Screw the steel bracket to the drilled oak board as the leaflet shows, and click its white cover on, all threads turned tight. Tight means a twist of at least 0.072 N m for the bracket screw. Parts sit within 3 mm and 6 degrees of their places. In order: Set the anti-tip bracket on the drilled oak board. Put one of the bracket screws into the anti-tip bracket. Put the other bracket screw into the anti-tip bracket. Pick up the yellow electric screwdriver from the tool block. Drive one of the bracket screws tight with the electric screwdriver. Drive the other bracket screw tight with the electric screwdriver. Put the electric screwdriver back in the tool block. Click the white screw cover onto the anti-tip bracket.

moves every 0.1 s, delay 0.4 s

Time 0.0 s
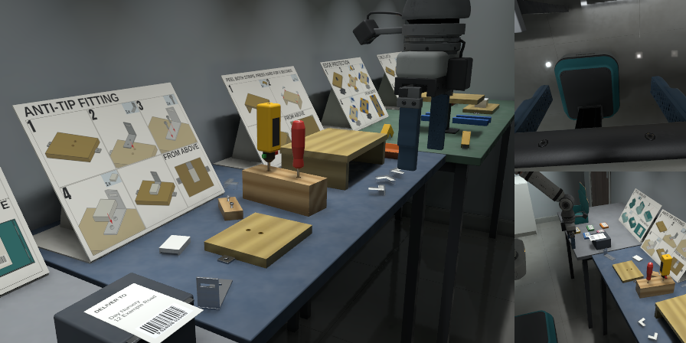C516 R550536396500600500556500583110e594422337

hold
B500500495
B500500483
B500500464
R501500501 B500500444
B500499427
R501500501 B500499413
B500498405
B500497402
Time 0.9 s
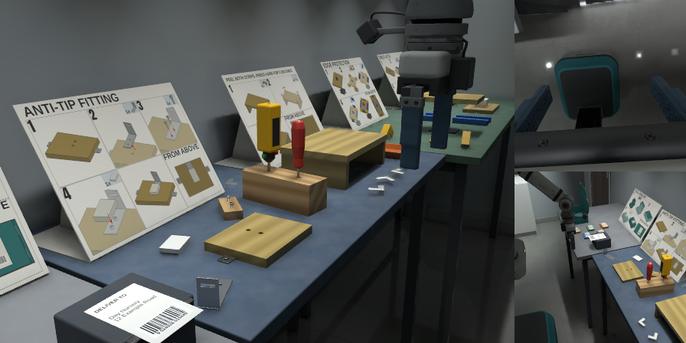C516 R553536398500600500559500581110e596422339

B501497405
B501496417
B501495433
B500495454
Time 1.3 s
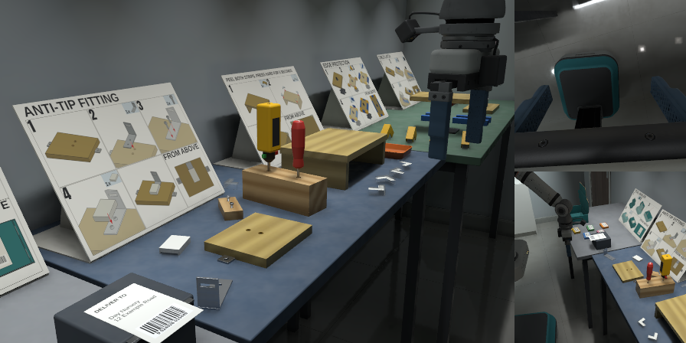C516 R569536408500600500572500570110e602422342

B502494470
R499500499 B509493478
B518493481
B529493483
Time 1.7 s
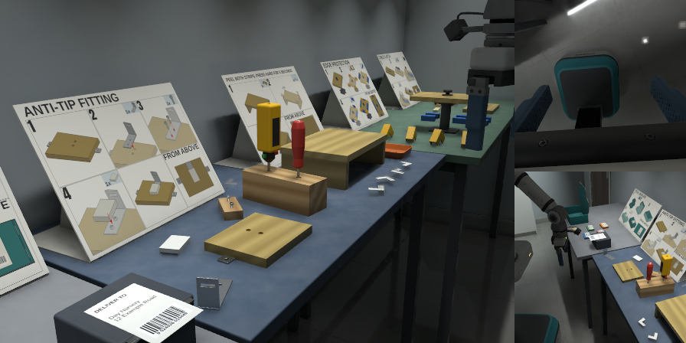C516 R585537416500600500582500558110e606422345

R499500500 B538494485
B545495486
B549496483
B552496479
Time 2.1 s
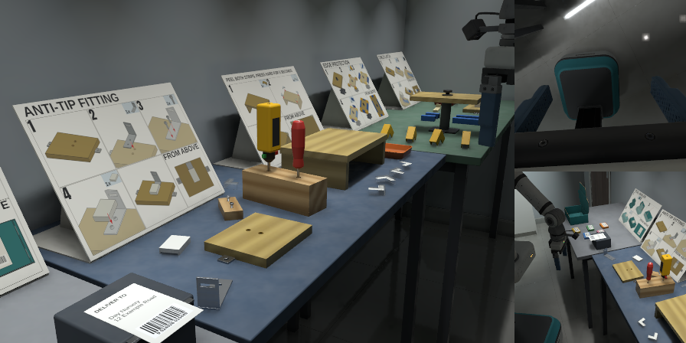C516 R591537422500600500586500551110e606422352

B553496476
B550496476
R500500500 B546495476
B540495480
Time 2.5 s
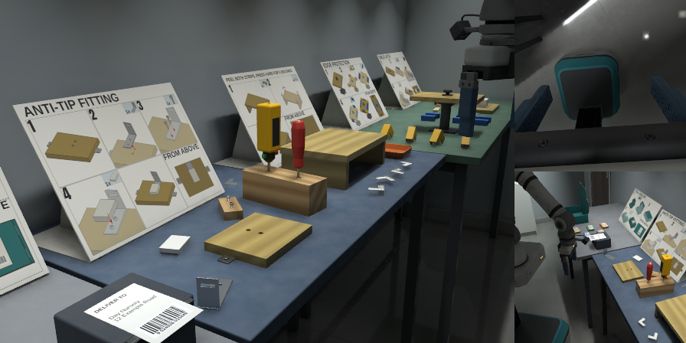C516 R589536439500600500589500546110e600422369

B533494488
B524494495
B514493503
hold
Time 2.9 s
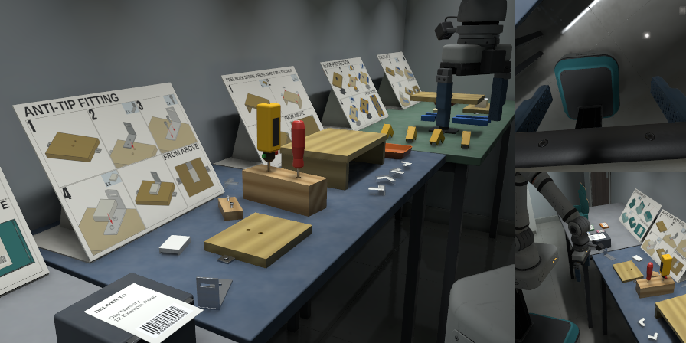C516 R590536458500600500592500538110e595422386

hold
hold
hold
hold
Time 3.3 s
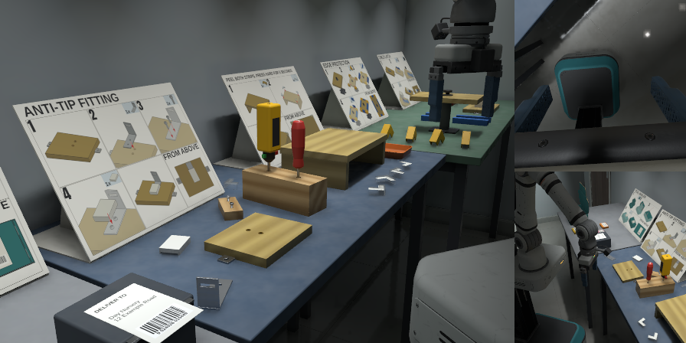C516 R590537466500600499593500536110e593422392

R493499496500498500460 B500500500
R484499491500496500460
R471501482500493500460
R460505476500490500460
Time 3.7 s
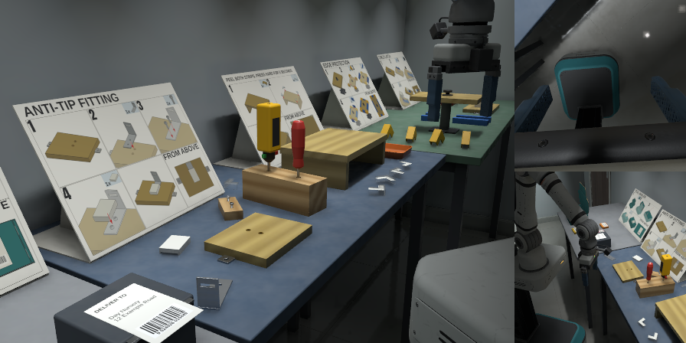C516 R590537466500600500593500536110e593422392

R451510471500487500460
R447512468500486500460
R446513467500486501460
R445514467499486501460
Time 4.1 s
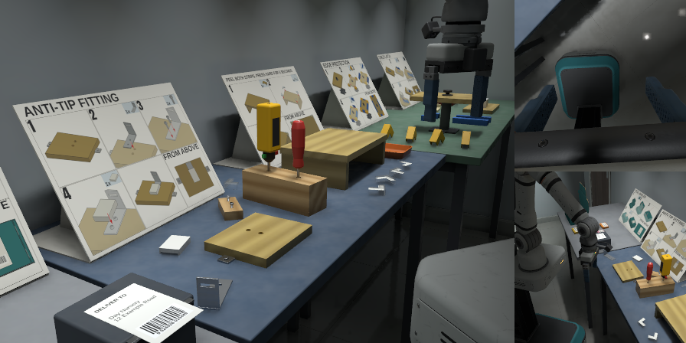C516 R582537461500600500590500543090e591421388

R446514467499486501466
R445515467500486501500
R446515467500486501500
R446515467499486500500
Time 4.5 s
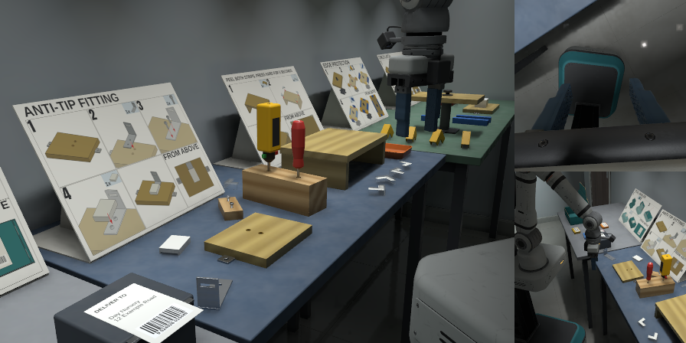C516 R561542449501600500581499559054e585421385

R445515468499486500500
R445515467499486501500
R445515467500486501500
R445515467500486501500
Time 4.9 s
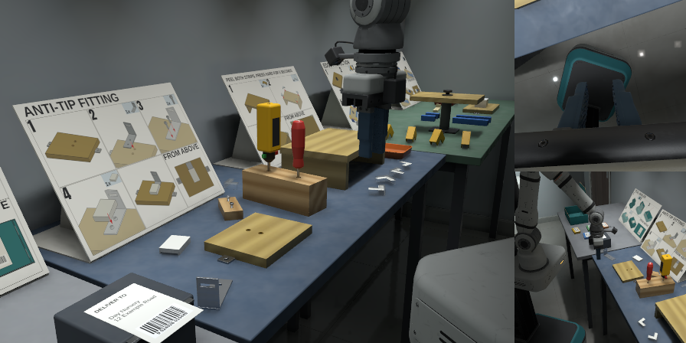C516 R539548435501600500568499574024e576422386

R445515467499486501500
R446516467499486501500
R447518468500486501500
R450519469500487501500
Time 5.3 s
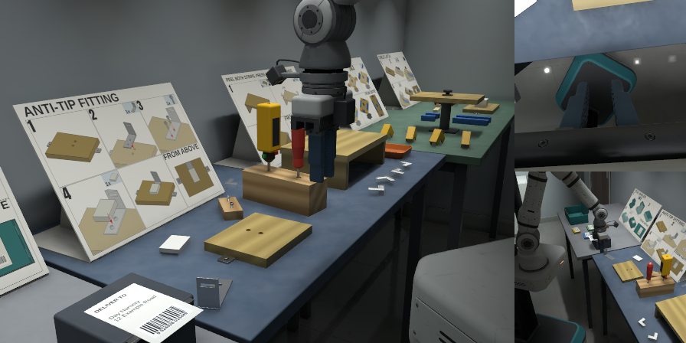C516 R517554423501600501552499585024e563426386

R456519473499488501500
R465519478499490501500
R475518485500492500500
R484516490500495500500
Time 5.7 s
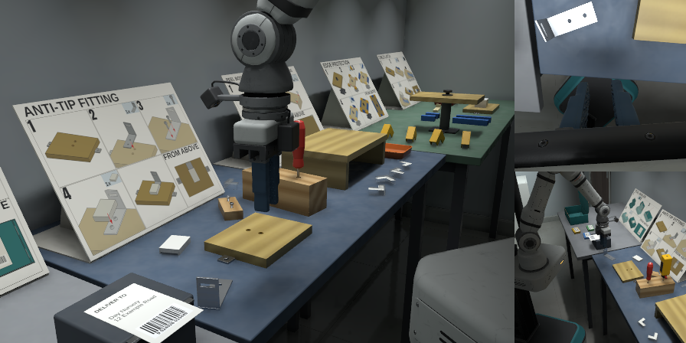C516 R495560410501600501534499594024e547432384

R493510495500497501500
hold
hold
hold
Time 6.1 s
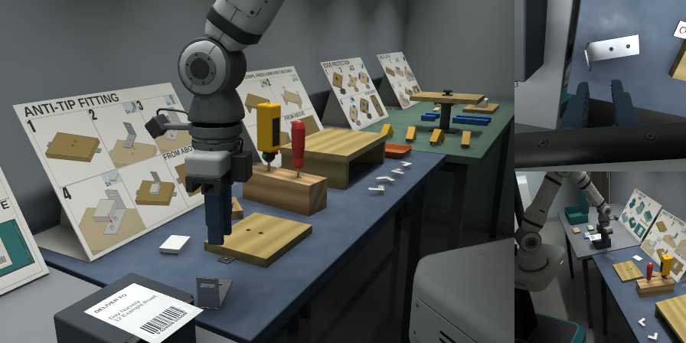C516 R482568402501600500522499598024e537438383

hold
hold
R497510498500499500500
R495521496500497500500
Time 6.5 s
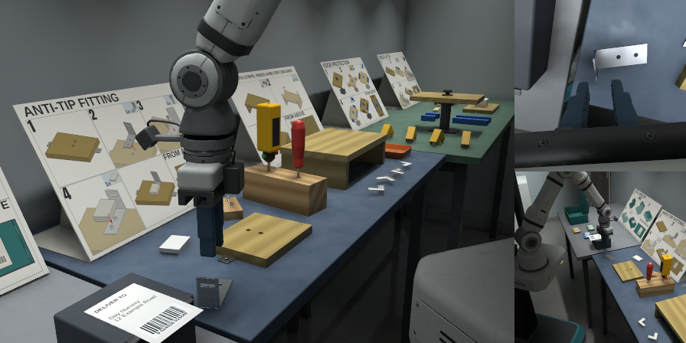C516 R481569401500600500520500598024e536439383

R495529496
R497528498500498500500
R500526499
R500523500
R500519500
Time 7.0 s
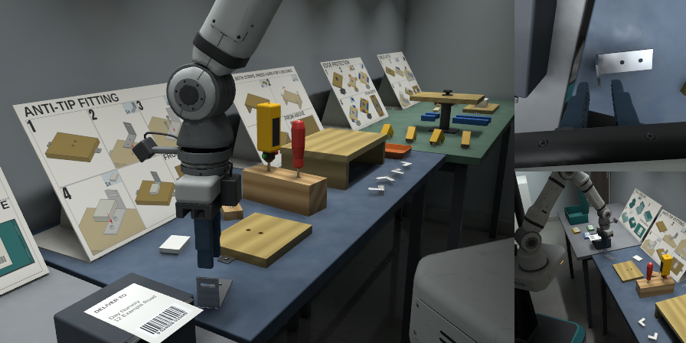C516 R480576400500600500518500598024e531443384

R500514500
R500507500
hold
hold
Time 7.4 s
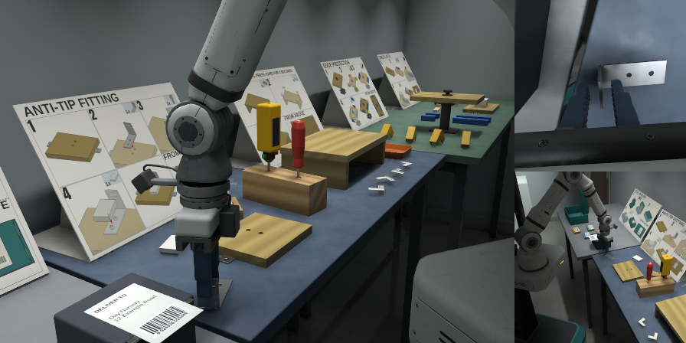C516 R480586400500600500517500599024e526448385

R501500500500500500476
hold
hold
hold
hold
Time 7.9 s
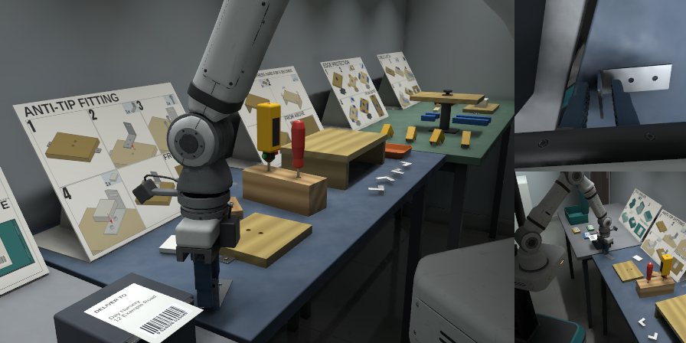C516 R480588400500600500517500599024e524450386

hold
hold
hold
R500491502500504500500
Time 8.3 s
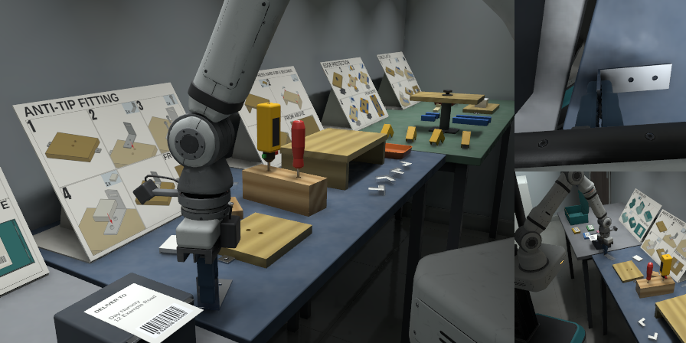C516 R480588400500600500517500599003e524450386

R501482506500510500500
R502476517500519500500
R504477528500526500500
R504480537500531500500
R506483541500533500500
R506486543500534500500
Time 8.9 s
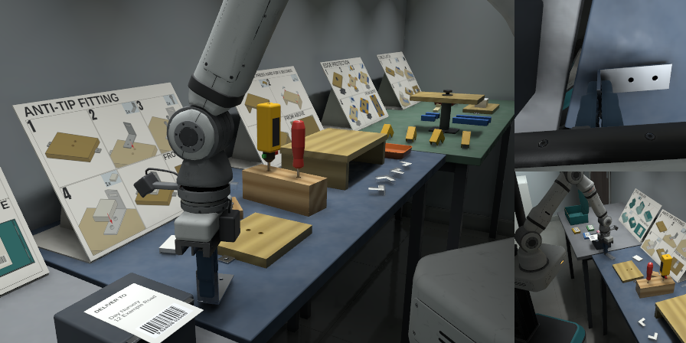C516 R480583401500600500526500597003e528446386

R506488544500534500500
R506489545500534500500
R506490545500534500500
R506490545500534500500
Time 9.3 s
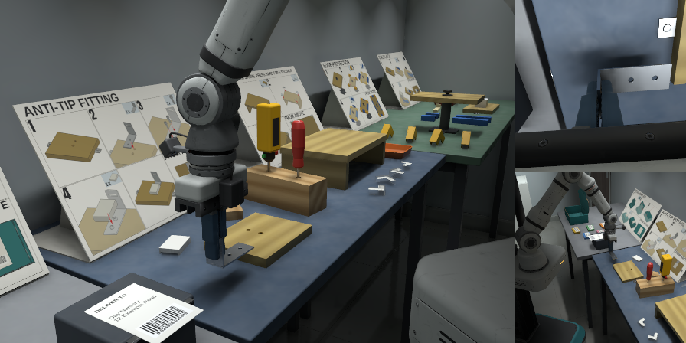C516 R482576416500600500564500577003e534444394

R506490546500534500500
R506491545501533500500
R506494543501532500500
R506500543500532500500
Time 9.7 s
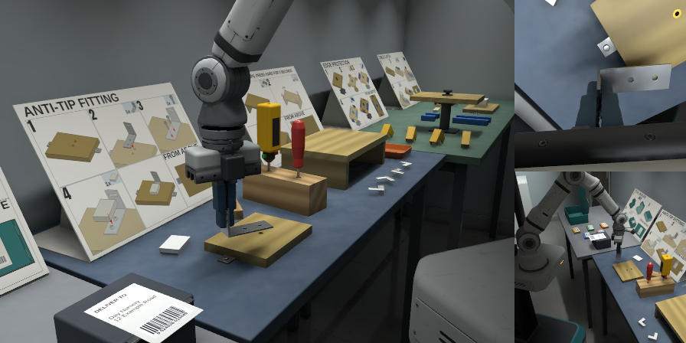C516 R485571434500600499593501538003e537445402

R506506543500533500500
R506511539500530500500
R505513531501526500500
R504514521501520500500
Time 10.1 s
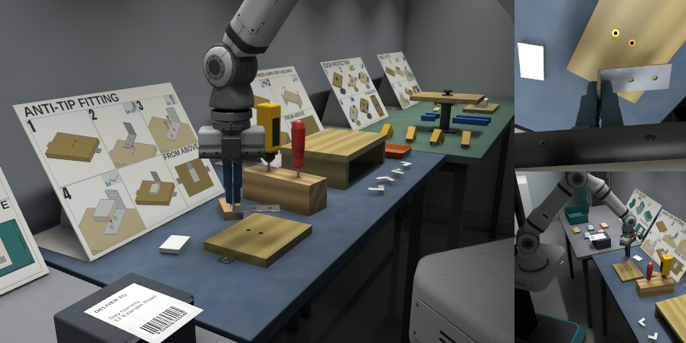C516 R487569452500600500600500492003e540448411

R502513513500515500500
R501508505500508500500
hold
R500499500
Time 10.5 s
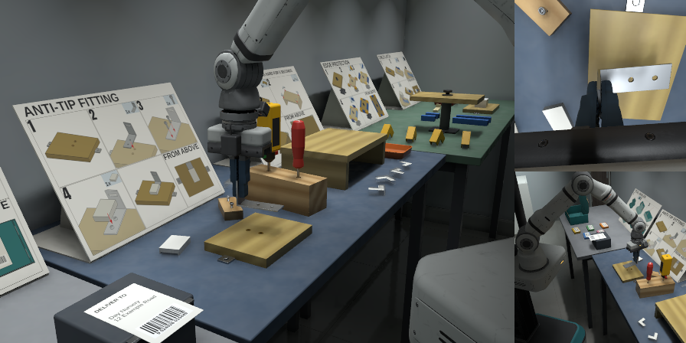C516 R489573467499600500588500453003e539454419

R500499500500500500500
hold
hold
hold
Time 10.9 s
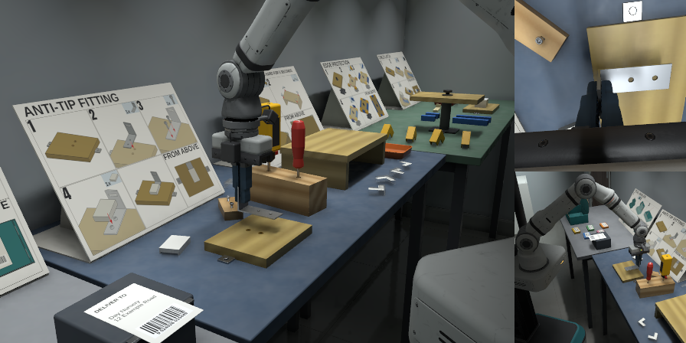C516 R490576469499600500583500444003e539456420

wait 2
R494505493
R488511488500499500500
R486514487500498499500
R490513491
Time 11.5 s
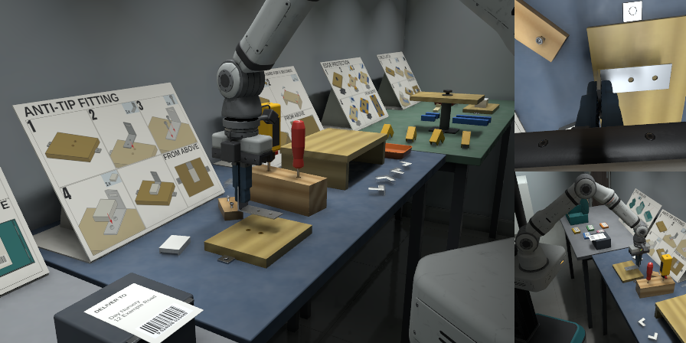C516 R490576469499600500583500444003e539456420

R496511495
R499508498
R500504499
hold
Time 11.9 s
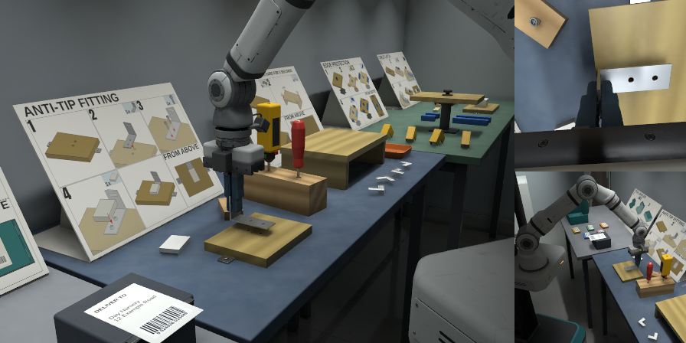C516 R485581465500600500584500446003e535459419

hold
hold
hold
R500499500500499501500
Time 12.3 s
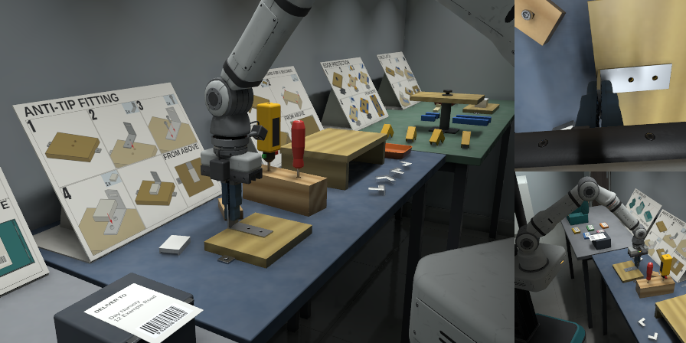C516 R485583465500600500584500446003e534460420

hold
hold
R500500500
hold
hold
R500500500500500500511
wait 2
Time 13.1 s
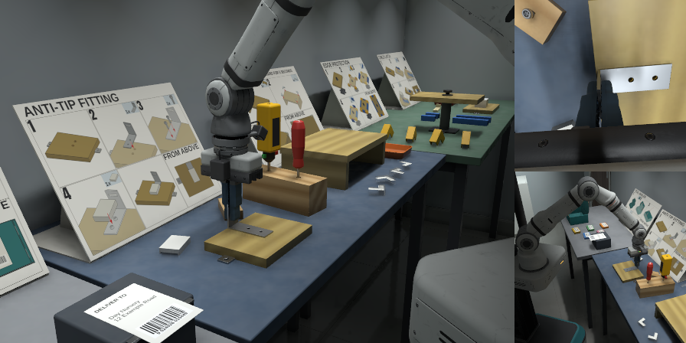C516 R485583465500600500584500446003e534460420

hold
R500492500
R500478500
R500468501500500500505
R501467503
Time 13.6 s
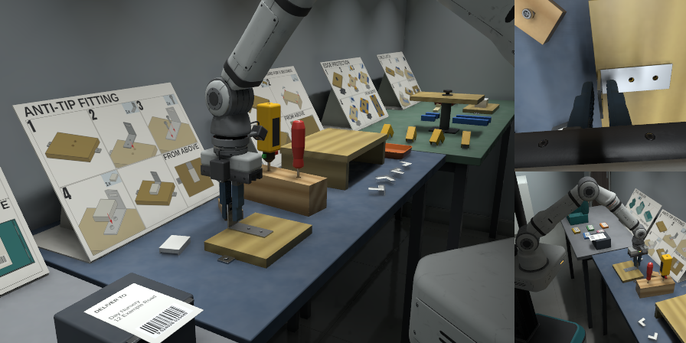C516 R485583465500600500584500446014e534460420

R500475509
R499484517
R498494528
R499503540500499500500
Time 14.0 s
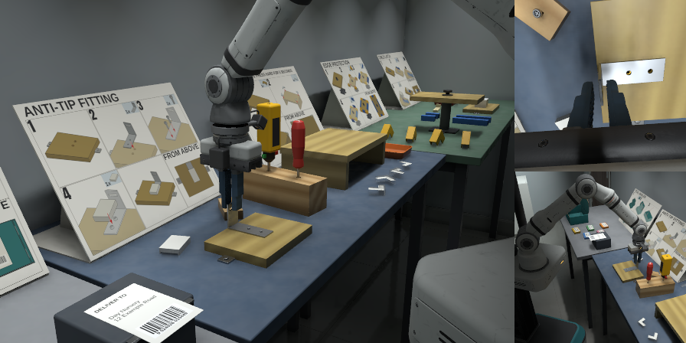C516 R485574465499600500584500446014e537455417

R499511545
R498515542
R498517530
R499518518
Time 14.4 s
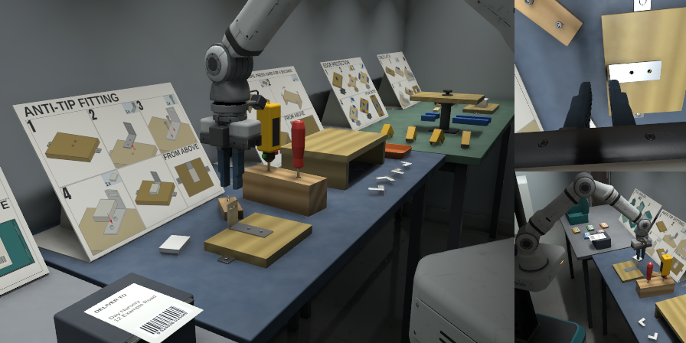C516 R484569473500600500584500446019e538458422

R500515509501499500500
R500508503
hold
hold
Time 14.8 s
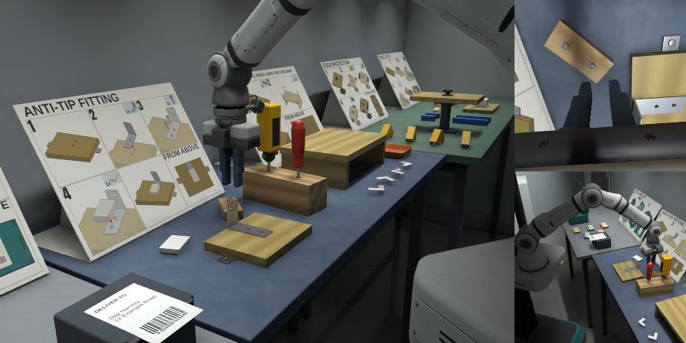C516 R484575488500600499585500447019e536469430

hold
R498509499
R497518499
R498521499
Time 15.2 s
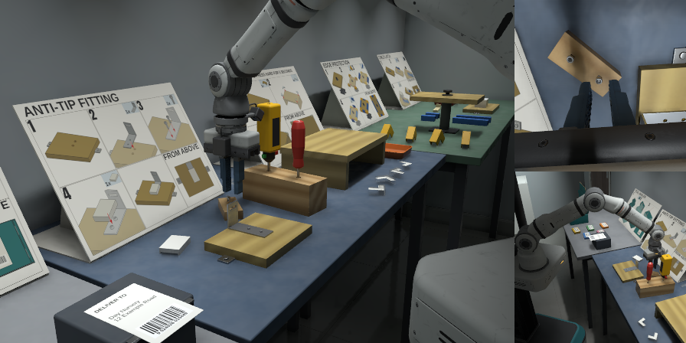C516 R484578490500600500585500448019e536471431

R499515500
R501508500
hold
R500500500
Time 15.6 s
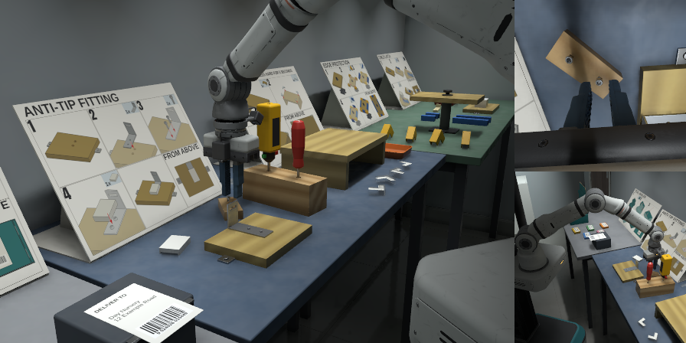C516 R483583490500600500585500448019e534474432

R500499499500500500481
hold
hold
hold
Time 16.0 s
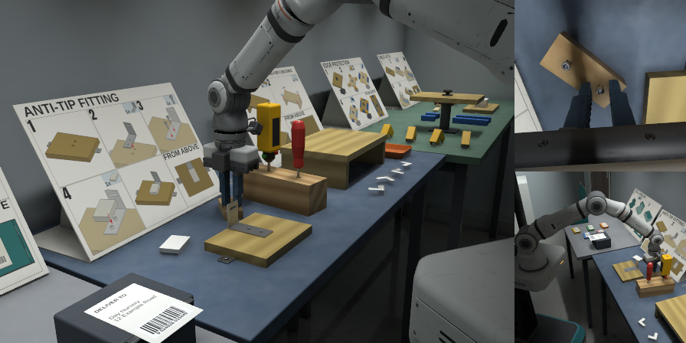C516 R483586490500600500585500448019e534475432

hold
hold
hold
hold
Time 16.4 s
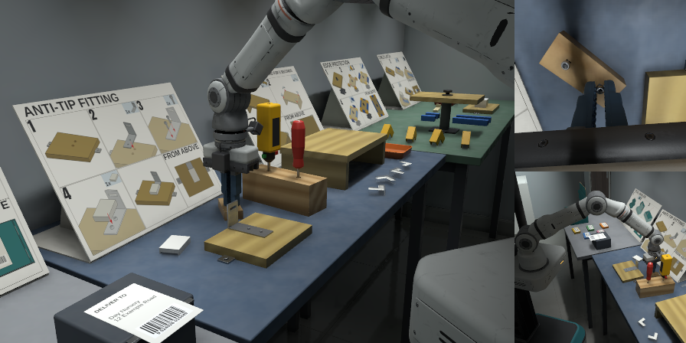C516 R483586489500600500585500448008e534475432

R500491500
R500481500
R503473497
R507473492500499500500
R514475484500498500500
R520479475500497499500
R524485467500497499500
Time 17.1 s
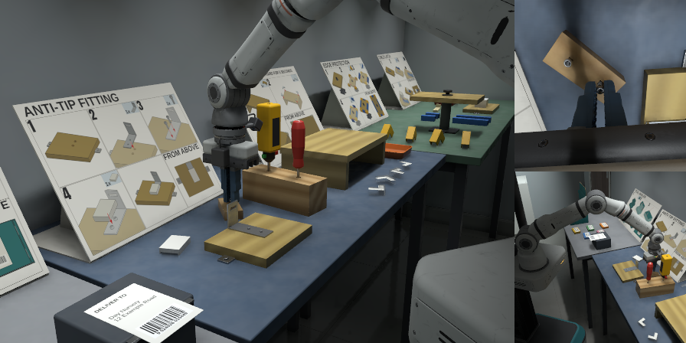C516 R483581489500600500585500448008e535471430

R523492462499497500500
R516500460499497500500
R508507462500497500500
R499513467500497499500
